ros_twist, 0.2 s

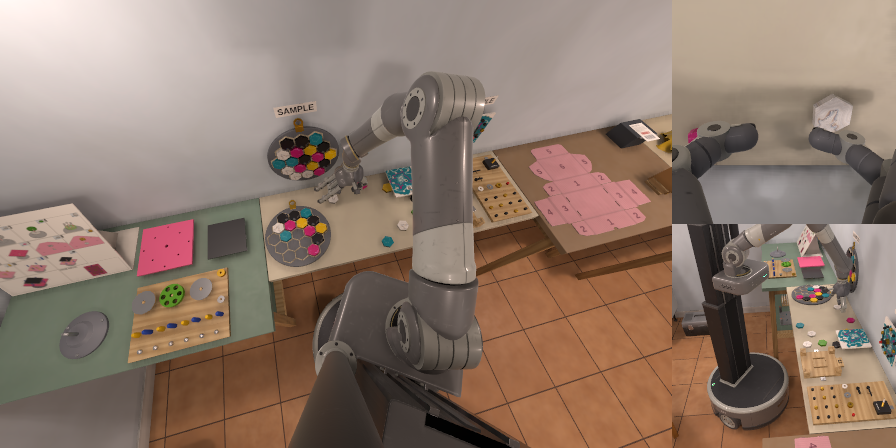R 546 315 43, 1 7 -100, -54 84 5, 47, tips 0 -36 158, 30 123 159, 0 34 160, -30 124 157. Base. Head 19 64. Camera -1 177 878, 41 14 -90, 32 -95 0

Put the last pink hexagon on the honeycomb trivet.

twist: {linear: {x: 0.199, y: -0.127, z: -0.026}, angular: {x: 0.02, y: -0.04, z: 0.00}}
gripper: {position: 0.047}
thumb: {thumb_x: 0.000, thumb_y: 0.000, thumb_z: 0.000}
index: {index_x: 0.000, index_y: 0.000, index_z: 0.000}
middle: {middle_x: 0.000, middle_y: 0.000, middle_z: 0.000}
ring: {ring_x: 0.000, ring_y: 0.000, ring_z: 0.000}
cmd_vel: {linear: {x: 0.000, y: 0.000}, angular: {z: 0.00}}
head: {pan: 0.00, tilt: 0.00}
